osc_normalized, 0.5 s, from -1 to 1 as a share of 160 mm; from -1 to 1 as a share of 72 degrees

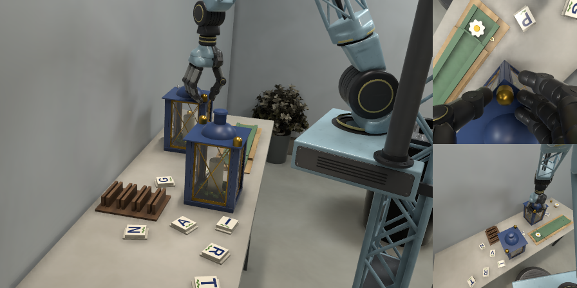R 610 -50 235, 0 0 -100, 58 82 0, 35, tips 0 -30 176, 30 27 178, 0 28 178, -30 27 178. Camera -131 1209 651, 44 -81 -38, -87 -50 7

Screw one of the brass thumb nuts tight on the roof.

[0.001, -0.003, 0.003, -0.001, 0.000, 0.596, 0.55, 0.000, 0.000, 0.000, 0.000, 0.000, 0.000, 0.000, 0.000, 0.000, 0.000, 0.000, 0.000]
